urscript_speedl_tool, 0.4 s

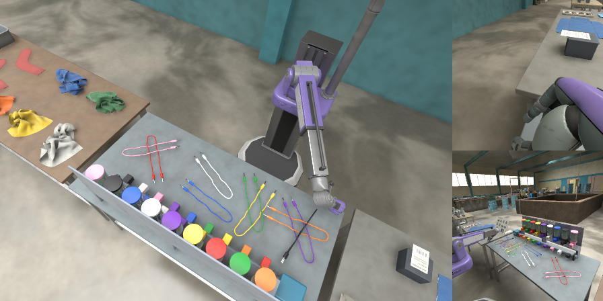R 659 1229 526, 23 83 51, 86 8 -50, 9, tips 15 28 122, 15 67 123, 7 36 87, -9 31 78, -18 32 70. Base. Camera 1309, 5 83 56, 100 -6 0

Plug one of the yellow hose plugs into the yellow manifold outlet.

speedl(in_tool([0.001, -0.002, -0.001, 0.00, 0.00, 0.00]), a=5)
rq_move(231)
set_thumb([0.000, 0.000, 0.000])
set_index([0.000, 0.000, 0.000])
set_middle([0.000, 0.000, 0.000])
set_ring([0.000, 0.000, 0.000])
set_little([0.000, 0.000, 0.000])
set_base([0.051, -0.129, 0.000])
